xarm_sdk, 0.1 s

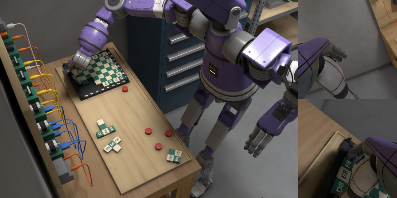R 426 -516 28, -2 -1 -100, -20 -98 1, 78, tips 15 0 124, 24 94 125, 6 94 125, -10 43 56. L 301 385 433, 0 0 -100, -100 0 0, 96, tips 15 12 123, 21 -106 124, 4 -106 125, -13 -107 122. Base. Camera 914 571 1260, -42 -47 -77, -76 65 2
right.set_servo_cartesian([425.8, -516.1, 28.3, 179.3, 1.3, -11.4])
right.set_gripper_position(695)
right.move_thumb(14.7, 0.5, 124.2)
right.move_index(23.7, 93.9, 125.1)
right.move_middle(6.2, 94.0, 125.5)
right.move_ring(-9.8, 42.9, 55.7)
left.set_servo_cartesian([301.3, 384.6, 433.2, 179.9, -0.1, -90.0])
left.set_gripper_position(850)
left.move_thumb(15.0, 12.0, 123.1)
left.move_index(21.1, -105.7, 124.2)
left.move_middle(4.0, -106.2, 125.3)
left.move_ring(-12.5, -106.9, 121.5)
base.move(0.0, 0.0, 0.0)

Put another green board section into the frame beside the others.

right.set_servo_cartesian([426.3, -516.0, 27.1, 179.4, 1.2, -11.3])
right.set_gripper_position(688)
right.move_thumb(14.7, -0.5, 124.2)
right.move_index(23.7, 94.1, 125.1)
right.move_middle(6.2, 94.2, 125.5)
right.move_ring(-9.8, 42.6, 56.0)
left.set_servo_cartesian([301.7, 384.7, 433.4, 179.9, -0.1, -90.0])
